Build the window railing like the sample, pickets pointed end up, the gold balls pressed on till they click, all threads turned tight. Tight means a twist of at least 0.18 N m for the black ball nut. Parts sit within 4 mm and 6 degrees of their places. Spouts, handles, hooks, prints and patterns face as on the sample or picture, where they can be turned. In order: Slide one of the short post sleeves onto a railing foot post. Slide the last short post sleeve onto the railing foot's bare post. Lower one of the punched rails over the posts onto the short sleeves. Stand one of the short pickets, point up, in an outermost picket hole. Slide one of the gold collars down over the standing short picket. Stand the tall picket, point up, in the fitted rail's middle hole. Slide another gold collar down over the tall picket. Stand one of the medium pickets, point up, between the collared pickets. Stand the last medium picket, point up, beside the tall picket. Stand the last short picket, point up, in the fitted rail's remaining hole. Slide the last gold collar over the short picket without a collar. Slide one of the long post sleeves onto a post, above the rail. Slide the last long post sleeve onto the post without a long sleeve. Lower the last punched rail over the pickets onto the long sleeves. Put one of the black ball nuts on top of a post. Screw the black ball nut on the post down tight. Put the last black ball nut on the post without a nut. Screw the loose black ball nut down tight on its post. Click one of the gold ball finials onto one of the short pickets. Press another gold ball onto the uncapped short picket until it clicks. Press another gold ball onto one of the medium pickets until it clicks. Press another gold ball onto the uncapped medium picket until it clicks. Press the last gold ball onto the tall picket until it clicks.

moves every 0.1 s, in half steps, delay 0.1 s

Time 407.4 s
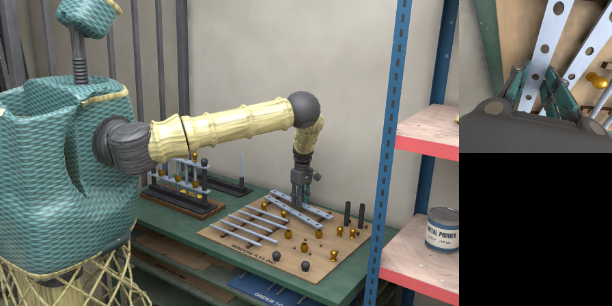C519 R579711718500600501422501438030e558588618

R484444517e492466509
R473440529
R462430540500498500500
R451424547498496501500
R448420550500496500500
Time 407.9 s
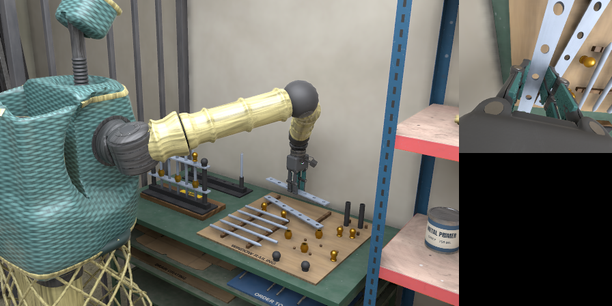C519 R573698724500600502422501438030e556581620

R445424553500496500500
R443426554
R441430555500498500500
R438434558500496500500
R433438557
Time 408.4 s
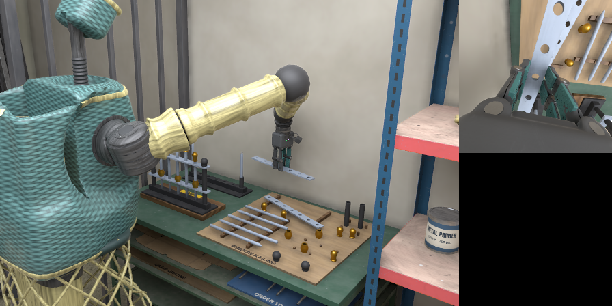C519 R557676740500600501424501435030e548569631

R431444557500498500500
R429448558500496500500e464472550
R424456560e461474553
R420464561500496500500
R417476557
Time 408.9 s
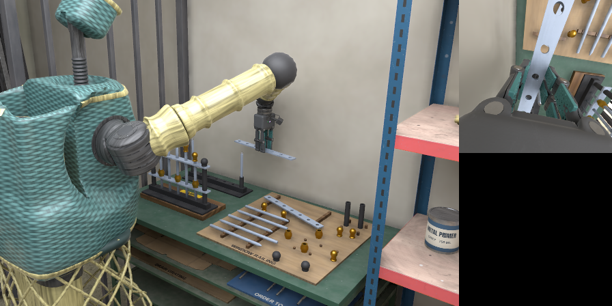C519 R537663757500600501426500433030e539563646

R414484556502496499500
R412492555502494499500
R411496553500492500500
R409500553500490500500
R411504553500490500500e452504558
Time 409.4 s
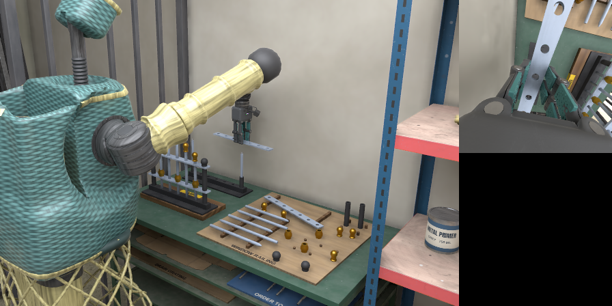C519 R514660772500600501430501429030e527563662

R415510552502492499500e452508558
R423514549502494501500e455516555
R434518540501494502500
R451516531500496500500
R468510520
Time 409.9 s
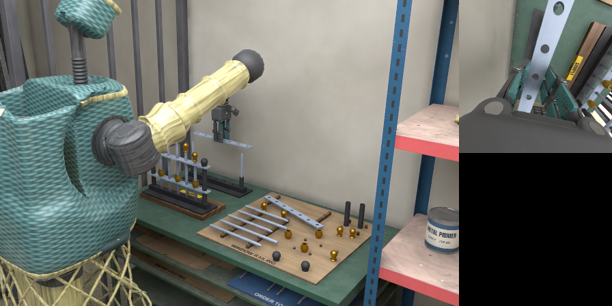C519 R495664785500600501435500424030e518566674

R481504512
R491500505
hold
hold
hold
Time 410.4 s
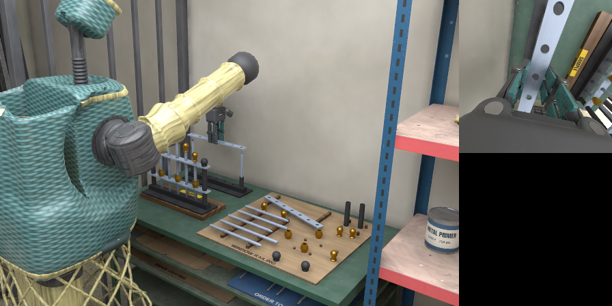C519 R490666788500600501435501424030e514568677

hold
R499496498
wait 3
R501504498500498500500
R501514496
R501520496501498502500
R499520498
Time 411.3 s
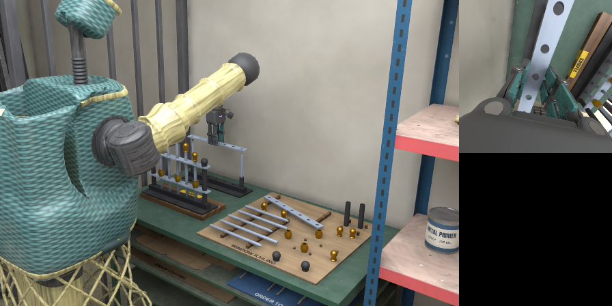C519 R490669788500600501436501423030e515569677

R500522500
R498526501
R498532499
R499540498
R499542498
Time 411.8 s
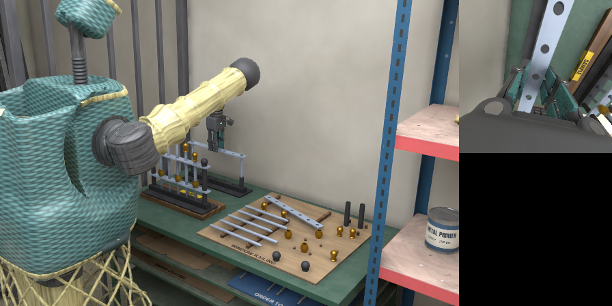C519 R490677788499600501436500423030e516574678

R499542498
R499542498
R499542498499500498500e491516513
R500542500
R500542500
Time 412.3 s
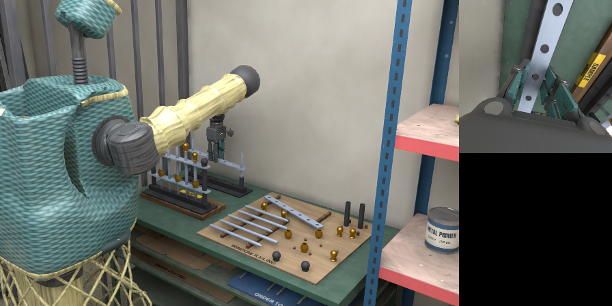C519 R490690788499600502436500424030e516580681

R500540500
R499534498
R499522498
R499514498
hold
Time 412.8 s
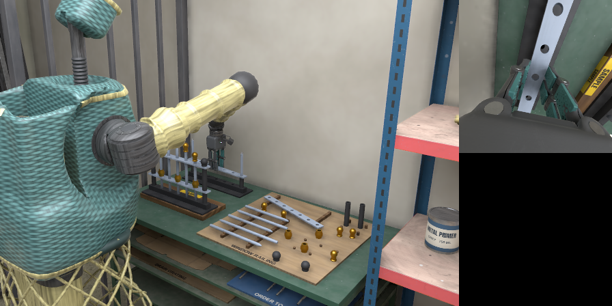C519 R490699788500600501436501423030e515586683

hold
hold
R498500501502500501512
hold
hold
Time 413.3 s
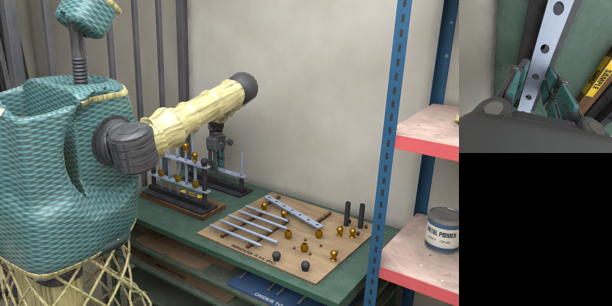C519 R490700788500600501436501423040e514587684

hold
R499498498
R499486498
R500474500
R500470500
